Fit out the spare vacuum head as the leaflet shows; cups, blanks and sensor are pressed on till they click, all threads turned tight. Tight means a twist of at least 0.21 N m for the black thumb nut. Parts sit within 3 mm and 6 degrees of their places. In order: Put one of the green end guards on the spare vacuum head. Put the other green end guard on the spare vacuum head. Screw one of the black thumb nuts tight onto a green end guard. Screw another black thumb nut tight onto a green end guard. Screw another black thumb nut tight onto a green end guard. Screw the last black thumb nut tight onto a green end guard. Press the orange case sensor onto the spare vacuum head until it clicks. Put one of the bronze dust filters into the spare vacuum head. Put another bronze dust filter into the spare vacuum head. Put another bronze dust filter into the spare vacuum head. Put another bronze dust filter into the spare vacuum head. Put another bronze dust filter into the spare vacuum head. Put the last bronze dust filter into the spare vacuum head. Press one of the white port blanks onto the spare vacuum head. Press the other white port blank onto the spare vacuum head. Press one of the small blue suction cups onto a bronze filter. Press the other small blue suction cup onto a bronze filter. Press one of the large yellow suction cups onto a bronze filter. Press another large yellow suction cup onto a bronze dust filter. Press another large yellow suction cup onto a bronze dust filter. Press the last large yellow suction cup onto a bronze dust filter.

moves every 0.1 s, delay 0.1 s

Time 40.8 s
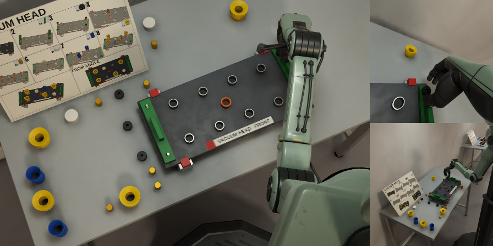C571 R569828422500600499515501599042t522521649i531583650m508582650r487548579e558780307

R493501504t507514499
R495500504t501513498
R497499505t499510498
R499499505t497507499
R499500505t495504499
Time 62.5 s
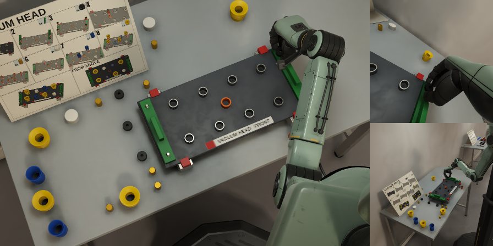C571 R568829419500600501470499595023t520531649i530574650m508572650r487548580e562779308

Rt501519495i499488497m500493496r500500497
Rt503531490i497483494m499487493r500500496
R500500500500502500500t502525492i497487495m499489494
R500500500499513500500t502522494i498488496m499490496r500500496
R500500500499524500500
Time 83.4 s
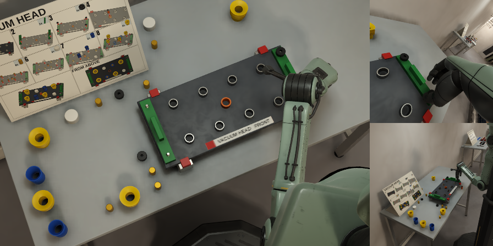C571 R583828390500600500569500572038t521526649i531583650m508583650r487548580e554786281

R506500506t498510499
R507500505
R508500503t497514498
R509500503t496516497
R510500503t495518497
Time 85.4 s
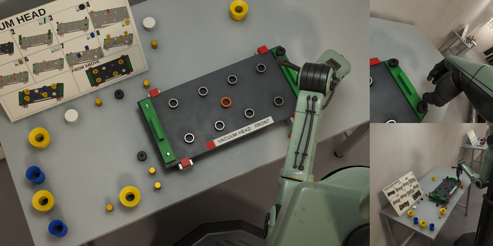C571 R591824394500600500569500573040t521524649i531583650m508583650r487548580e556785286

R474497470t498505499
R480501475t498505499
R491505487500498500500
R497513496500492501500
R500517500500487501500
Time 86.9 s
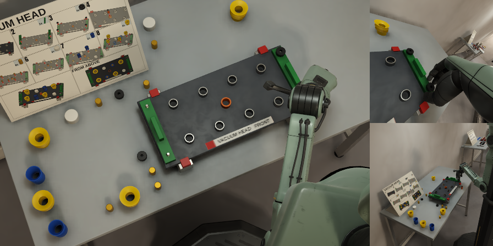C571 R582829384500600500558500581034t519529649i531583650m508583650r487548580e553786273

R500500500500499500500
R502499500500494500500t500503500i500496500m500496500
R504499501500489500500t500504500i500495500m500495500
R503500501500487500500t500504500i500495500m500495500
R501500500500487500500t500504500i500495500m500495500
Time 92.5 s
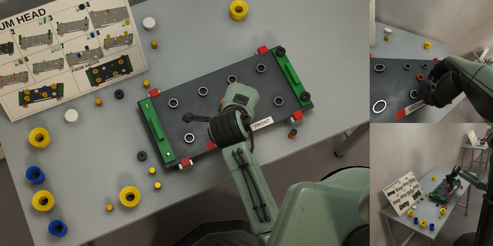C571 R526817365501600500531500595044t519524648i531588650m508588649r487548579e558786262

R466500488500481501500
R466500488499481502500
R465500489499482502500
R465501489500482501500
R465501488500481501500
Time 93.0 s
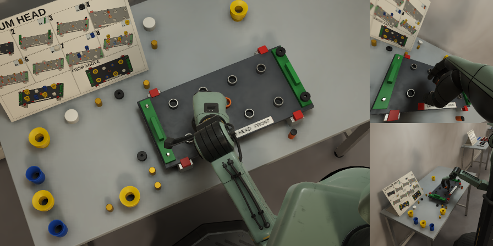C571 R507817359501600500496500600044t519524648i531588650m508588649r487548579e560786262

R466501488499481501500
R466502488499482501500
R465503489500482501500
R465504489500481501500
R465506488499481501500
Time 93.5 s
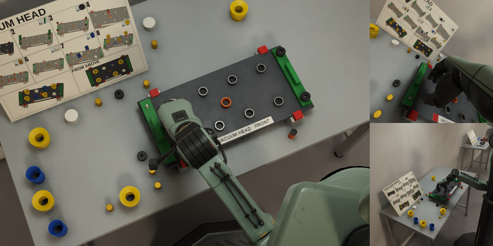C571 R488818352501600500461500592044t519524648i531588650m508588649r487548579e559786265

R466508488499482501500
R467512489500482501500
R471518490500481501500
R477524492499481501500
R486530496499482501500
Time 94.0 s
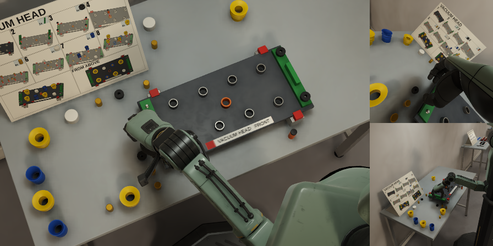C571 R472826347501600500431501573044t519524648i531588650m508588649r487548579e556786269

R494533499500483501500
R499529500500486502500
R501522500500490501500
R501512500
R500504500500499501500
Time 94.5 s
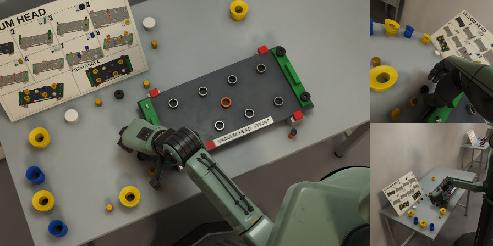C571 R470839346501600501417500555044t519524648i531588650m508588649r487548579e555786269

hold
hold
hold
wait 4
R500504499t500502500i500498500m500498500
R500509499499500500500t500504500i500496500m500496500
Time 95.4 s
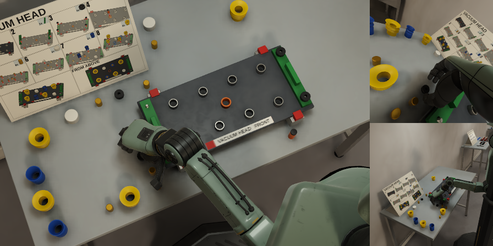C571 R470840346500600500417500555044t519525648i530587650m508588649r487548579e556786269

R500511500t500504500i500496500
R500511501t500504500i500496500m500496500
R500509500t500503500i500496500m500496500
R500506499t500503500i500496500
R500503499t500503500i500496500m500496500
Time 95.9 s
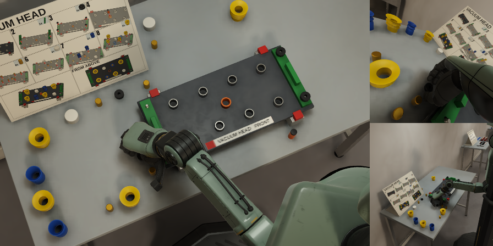C571 R470845346500600499417500555031t520530648i530581650m508581649r487548579e555786269

R500501500t500503500i500496500m500496500
Rt500503500i500496500
Rt500503500i500496500m500496500
Rt500504500i500496500m500496500
Rt500504500i500496500
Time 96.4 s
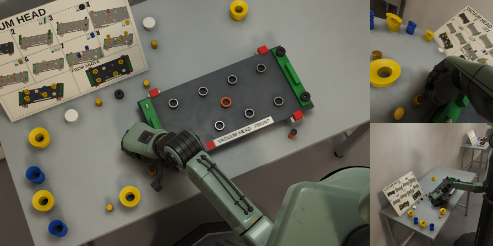C571 R470846346500600500417500555022t520534649i531575650m508575649r487548579e555786269

Rt500499500i500501500m500496500
Rt500503499i500499499m500499500
Rt500508498i499496499m500498499r500500498
Rt501513497i499494498m500497498r500500496
R501498500t501509498i499496499m500497499
R500490500500499500500i500495499r500500496
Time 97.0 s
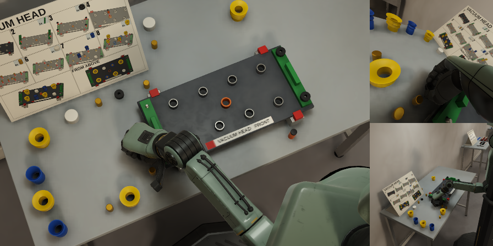C571 R470846346500600500417500555020t520536648i531574650m508574649r487549576e555786269

R499480499500497500500r500500497
R497470497500495499500t501509498m500496498r500500497
R495464494500494499500r500501497
R489468489500493500500t501511497i498494498m500495498r500501497
R485478484500493500500t501512497r500501497
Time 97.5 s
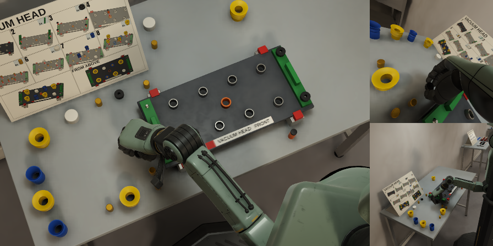C571 R469831344500600500413500549019t520535648i531574650m508574649r487549571e554786271

R486492486499495500500r500501497
R491503491499497500500i499493498
R496505496r500502498
hold
hold
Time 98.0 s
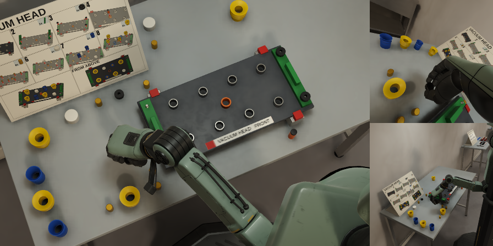C571 R463829339500600500410500543019t520536648i531574650m508574649r487551567e554786271

hold
R500497500
R500491500e500491500
R500483500e500482500
R500478500e500478500
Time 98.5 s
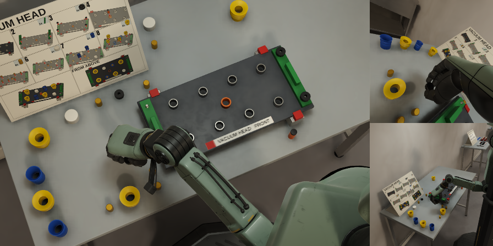C571 R463826339500600500410500543019t520536648i531574650m508574649r487552567e553783272

R500478500e500479500
R500481500e500479500
R500489500e500486500
hold
hold
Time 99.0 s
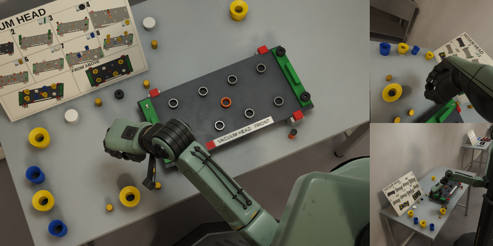C571 R463817339500600500410500543019t520536648i531574650m508574649r487552567e553774272

hold
hold
hold
B503500501
B511500501
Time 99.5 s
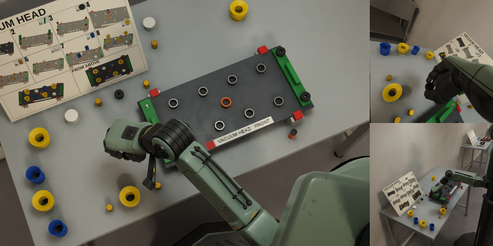C571 R463817339500600500410500543019t520536648i531574650m508574649r487552567e554774272

B523500500
B535500500
B545500500
B551500500
B554500500
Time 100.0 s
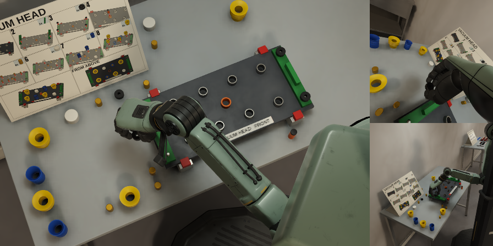C571 R472817358500600500410500543019t520536648i531574650m508574649r487552567e562774290

B554500500
R500500499 B551500500
B545500500
B537500500
B527500499
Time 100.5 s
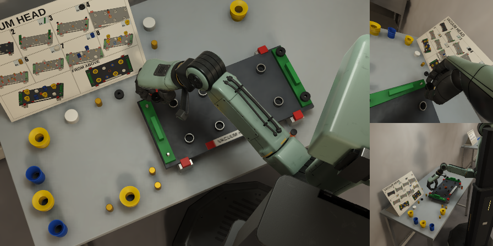C571 R483817382500600499410500543019t520536648i531574650m508574649r487552567e573774314

B515500499
hold
hold
hold
hold
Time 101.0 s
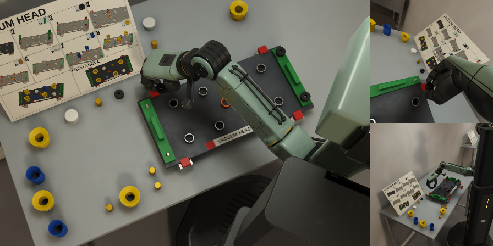C571 R484817385500600500410500543019t520536648i531574650m508574649r487552567e574774317

hold
R498493499500497500500
R492487494500494500500
R483493487500490500500t502512497
R477506483500487500500
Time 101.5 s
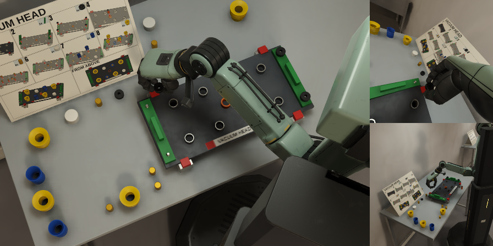C571 R481814382500600500406500535019t520536648i531574650m508574649r487552567e572774319

R480518487500487500500
R488525492500488501500
R495523496500491501500
R499516499500495501500
R500508500
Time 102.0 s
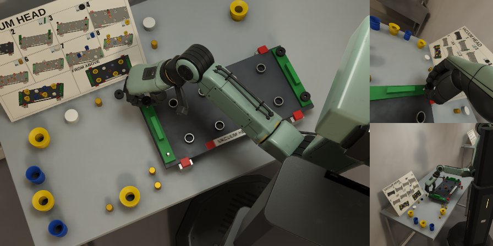C571 R474825378500600500401500516019t520536648i531574650m508574649r487552567e569774322

R500503500499499500500
hold
R500500500500500500500
hold
R501502499
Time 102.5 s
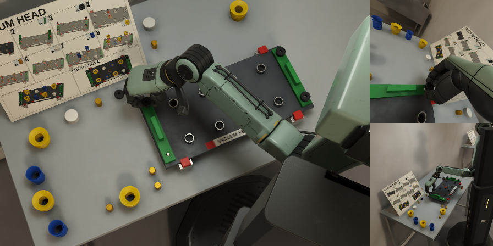C571 R474826378500600500401500515019t520536648i531574650m508574649r487552567e569774322

R501503498
R500505499
R500505500
R500504500
R500503500501502500500
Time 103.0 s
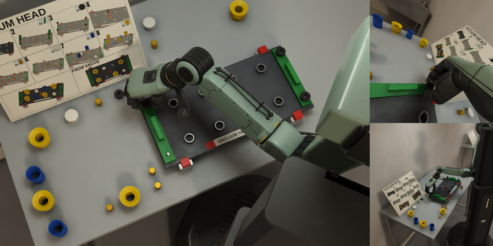C571 R474828378500600500401500515019t520536648i531574650m508574649r487552567e570774321

R501502500501511500500
R501501500500521500500
R501501500500525500500
R501501500500526500500
R501502500500526500500
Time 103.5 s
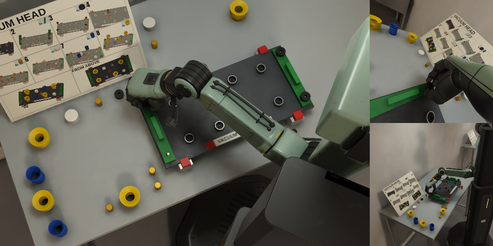C571 R474828378500600500413500549019t520536648i531574650m508574649r487552567e574774318

R501501500500526500500
R501501500500524499500
R500501500501516499500
hold
R501501500
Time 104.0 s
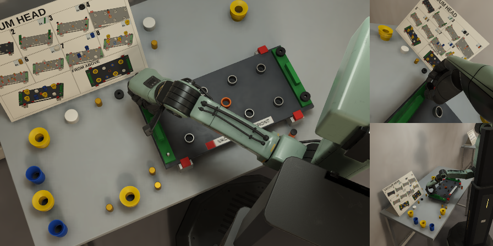C571 R474828378500600501434500575019t520536648i531574650m508574649r487552567e574774318

hold
Rt501509498i499494498
R500500501t500503499i500498499m500498499
R499498502t500499500i500501500m500501500
R496498505
R491499509i500501500m500501500
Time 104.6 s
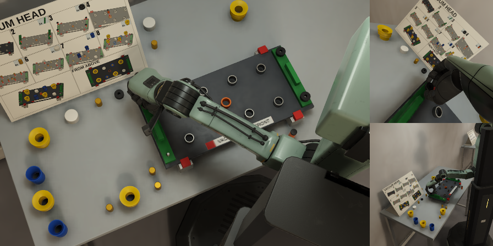C571 R474828378501600500434500575024t520532649i531575650m508574649r487552567e573774318

R488499507t500502499i500502500m500502500
R485499503t500504499i500503500m500503500
R483499502500500501500t501506498i500507500m500507500r500499503
R482499504r500498506
R487500509t501513498r500499506
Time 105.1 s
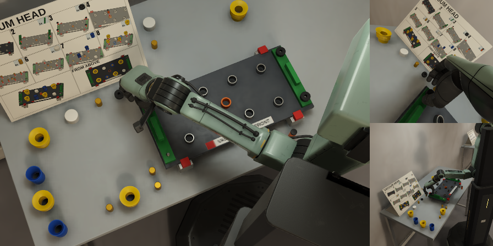C571 R467828379501600500434501575043t521519649i531581650m508581649r487551570e567774321

R493499514t499515498r500499507
R501499516t496513498r500499506
R507500514t493509498r500498505
R511500510t490504499r500499503
R513500506t491498501
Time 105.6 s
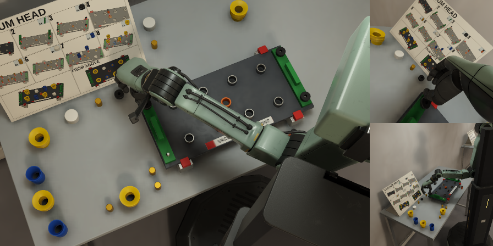C571 R467827386500600500435500576025t521539646i531582650m508582649r487548579e565774323

R513501501t495494502
R512501497t497492502
R508500492t500491502
R504500489t502490502
R498501488t504490502
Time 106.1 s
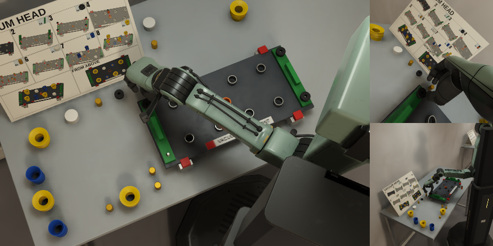C571 R473828384500600500434500575031t513533648i531582650m508582649r487548580e570774320

R493501489t506492501
R490500489t510494501
R487500490t513499501
R485500496t513505500
R484499502t510509500
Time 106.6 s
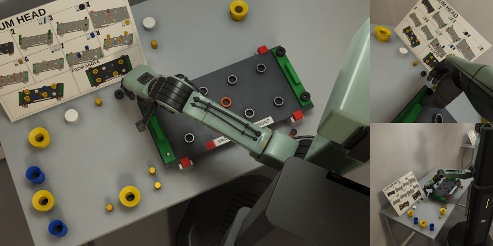C571 R469828380501600500434500575045t520518649i531582650m508582649r487548580e568774321

R489499508t505511499
R495499513t501511499
R501499513t497509499
R505499512t495508499
R509500510t493504499
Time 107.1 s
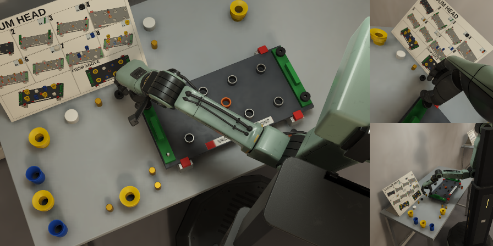C571 R466828384500600500434500576030t530533648i531582650m508582649r487548580e565774323

R512501508t491499500
R514501502t489495501
R515501497t488492501
R511502491t490488502
R505501487t495486502
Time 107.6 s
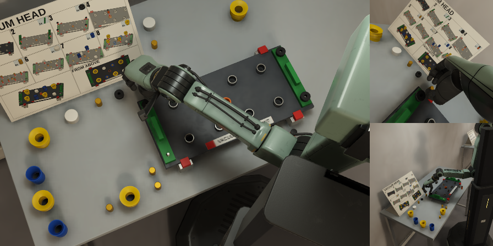C571 R472828386500600500434500575027t515536647i531582650m508582649r487548580e569774321

R499501487t500487502
R494501489t504489502
R490501491t507493502
R488500492t510498501
R486500495t512504501
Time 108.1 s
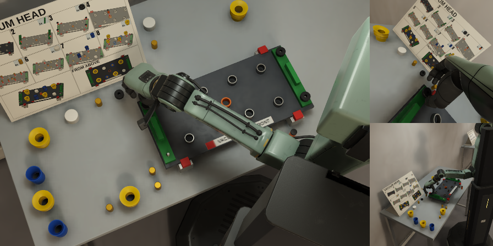C571 R470828380501600500434500575046t512517649i531582650m508582649r487548580e569774320

R485499500t511509500
R488499508t508512499
R494499513t504514499
R500499514t499514498
R505499513t496513498
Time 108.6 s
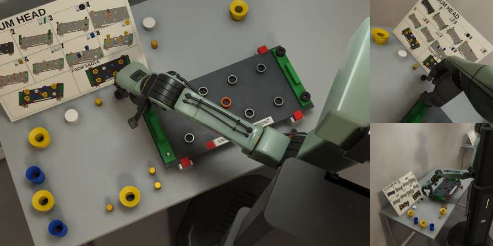C571 R466828383500600500434500575038t530525649i531582650m508582649r487548580e565774323

R510500511t493509499
R512500509t488505499
R514500503t488498501
R515501497t489494501
R510501492t491490502
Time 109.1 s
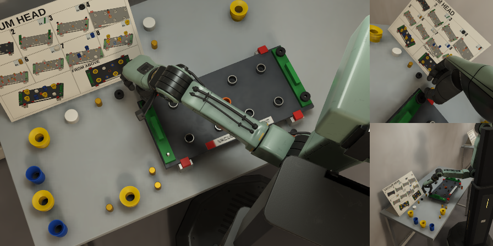C571 R471828386500600500434500576023t519540647i531582650m508582649r487548580e568774321

R504501488t495488502
R498501487t499487502
R494501489t503488502
R491501489t507491502
R489501490t511495502
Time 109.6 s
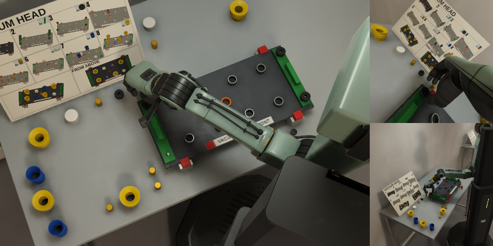C571 R471828381500600500434500575041t507522648i531582650m508582649r487548580e570774320

R486501495t514501501
R483500500t514506500
R487499508t511511499
R494500514t506514499
R500499514t501513499
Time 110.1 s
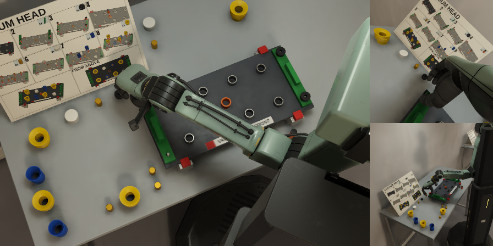C571 R466828382500600500434500575042t528521649i531582650m508582649r487548580e565774322

R506499512t497512499
R510500509t495507499
R512500508
R513500503t490497501
R514501498t487493501
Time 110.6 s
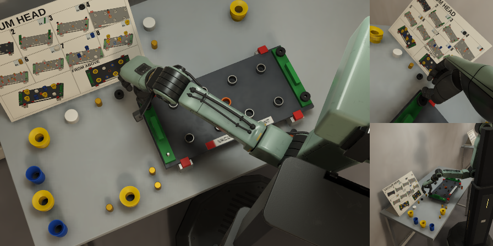C571 R469828387500600500435500576023t528540646i531582650m508582649r487548580e567774322

R511502492t486489502
R507502487t488484503
R504501482t494482503
R503501480t500484502
R501501485t505487502
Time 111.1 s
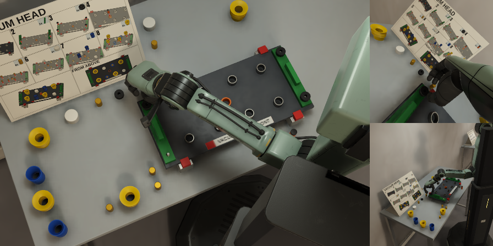C571 R473828380500600500434500575037t511526648i531582650m508582649r487548580e572774319

Rt506497501
R499500500t506505500
Rt505508499
hold
R498500500t501503500
